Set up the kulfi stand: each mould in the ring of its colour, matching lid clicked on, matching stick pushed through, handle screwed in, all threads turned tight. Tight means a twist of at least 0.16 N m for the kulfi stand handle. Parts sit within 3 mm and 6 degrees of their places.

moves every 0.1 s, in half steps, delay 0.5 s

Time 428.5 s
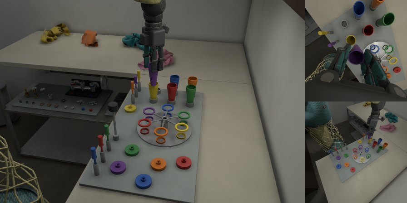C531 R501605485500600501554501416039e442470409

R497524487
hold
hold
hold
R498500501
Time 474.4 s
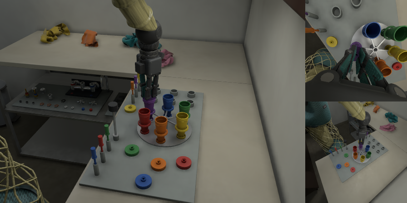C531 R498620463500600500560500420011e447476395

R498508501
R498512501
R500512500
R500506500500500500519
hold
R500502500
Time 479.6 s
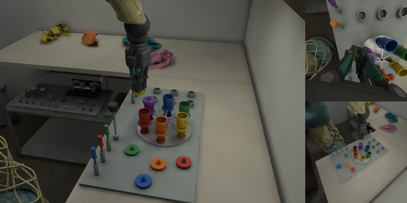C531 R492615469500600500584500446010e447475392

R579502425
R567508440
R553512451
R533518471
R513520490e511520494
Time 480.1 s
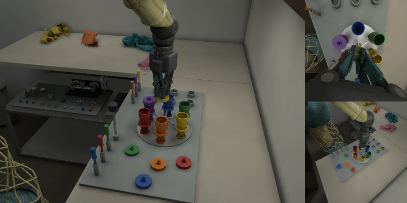C531 R514612448500600500584500446010e450483376

R503514500e506512498
R500502503e502502499
hold
hold
hold
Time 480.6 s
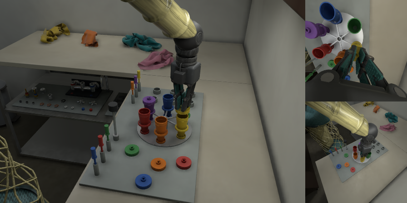C531 R527616437500600500584500445010e453490371

hold
hold
hold
hold
R498506501
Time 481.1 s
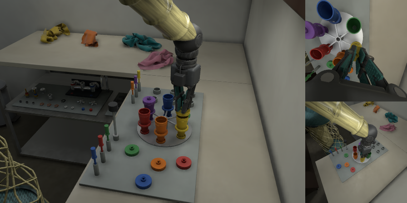C531 R527617437500600500584500445010e453490371

R497514500501500502500
R499518498
R500520500
R498522501
R498520501
R498520501
R500526500
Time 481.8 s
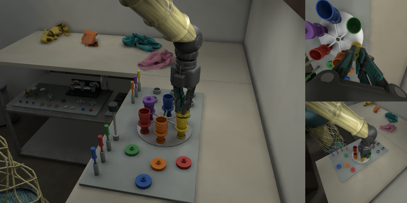C531 R527619437500600500584500445010e454492371

hold
R499522498
R499510498
R499498498
R500488500
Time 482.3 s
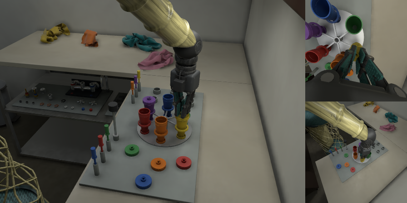C531 R527622437500600500584500445010e455493372

R500482500
R498484501
hold
hold
hold
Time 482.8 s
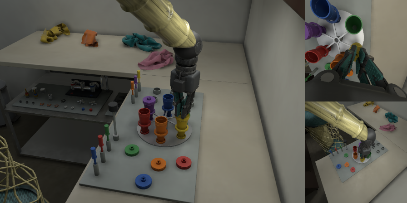C531 R527622437500600500584501445010e454492371

R498498501
hold
hold
hold
R500506500
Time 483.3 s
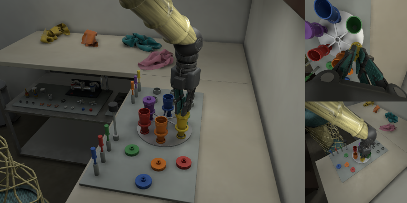C531 R527620437499600500584501445010e454491371

R500512500
R498512501
R498506501500500500519
hold
hold
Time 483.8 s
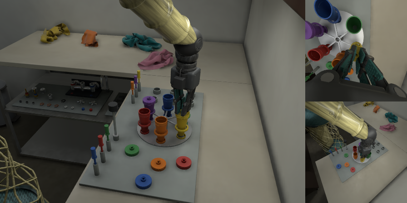C531 R527620437499600500584501445010e454491371

hold
hold
hold
R500484500
R501470494
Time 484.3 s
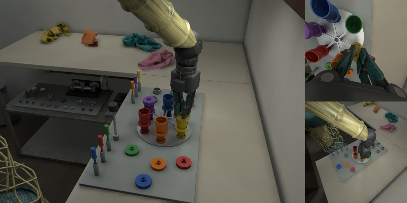C531 R527622437499600500584501445030e455492372

R497472470e485490468
R494490441e483498450
R497512416e485508438
R499528402e485516433
R497542403e487522439
R495550412e492528448
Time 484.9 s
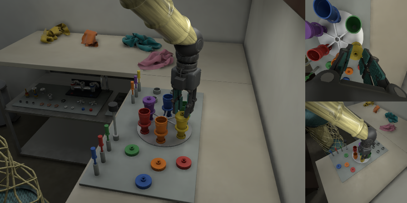C531 R527617434499600500584500445030e453490369

R495560435e501530466
R498562458e512532486
R498552478497500500500e512526496
R498536494e511518504
R498514501e505506506
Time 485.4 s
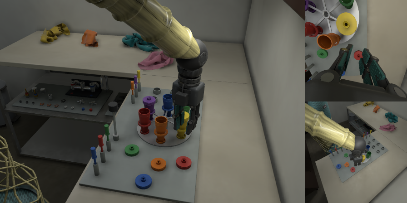C531 R526626409499600500584501445030e449495352

Re501500502
hold
R500498503
R500500503
hold
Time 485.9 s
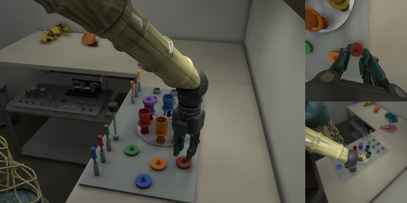C531 R526638403499600499584500445030e452501350

hold
hold
hold
R498512501
R498526501502500499500
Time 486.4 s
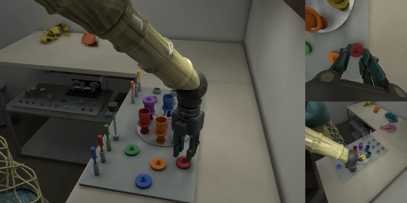C531 R526638403499600499584500445030e452501350

R498530501
R500522500500500500470
R500512500
R498506501
hold
hold
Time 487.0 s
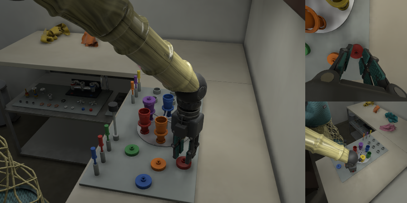C531 R526641403500600500584500445030e453503351

hold
hold
hold
R498484501
R498462501
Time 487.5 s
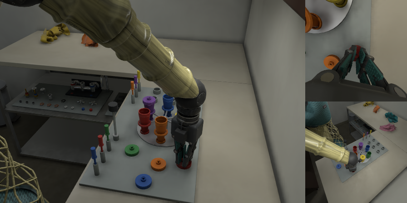C531 R526644403500600500584500445011e454504352

R492434509
R483418521e471454489
R470416539e470448498
R459426555e474448513
R451440567e479448524
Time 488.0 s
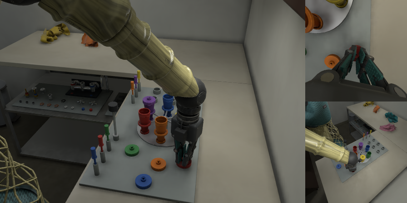C531 R526641403500600500584500445011e453502351

R443452573e483452531
R438464577e488456537
R438474579e492462542
R436482581e494466548
R439486581e495470552
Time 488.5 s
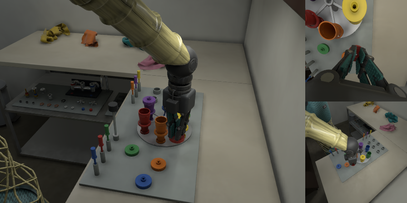C531 R516620416500600500584500445011e445488353

R447494572e499478547
R456502555e502486539
R476512531e507498525
R490518513
R497514502
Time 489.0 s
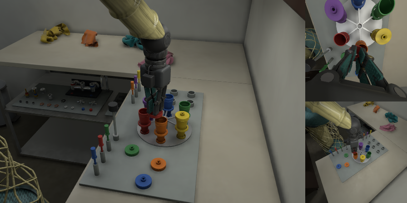C531 R500614436500600500584500445011e443477365

hold
hold
hold
hold
R501506502
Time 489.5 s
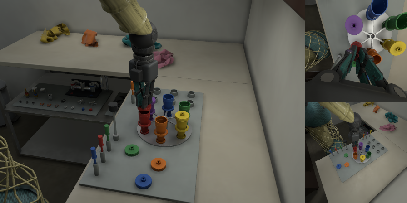C531 R494617444500600500584500446011e444476372

R500514500
R500518500
R500520500
R500520500
R498520501
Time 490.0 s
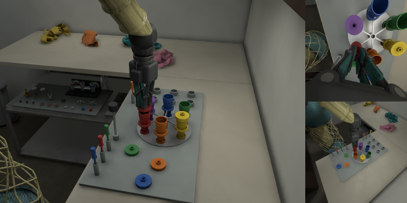C531 R494617444500600500584500446011e444476372

R498520501
R500526500
hold
hold
R499512498
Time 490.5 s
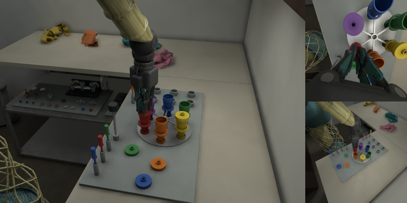C531 R494622444500600500584500446011e446478374

R499498498e498502494
R499490498e495498491
R499482498e494494492
R498484501e496494495
R498494501e499498498
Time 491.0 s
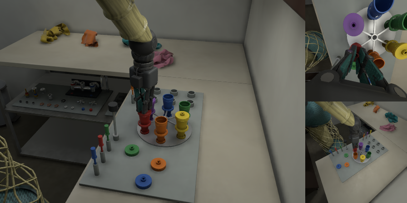C531 R494622444500600500584500446010e446478375

R500500500
hold
hold
hold
R500498503
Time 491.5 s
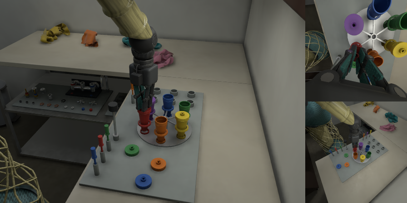C531 R494620444500600500584500446010e445477373

hold
hold
hold
R500506500
R500512500
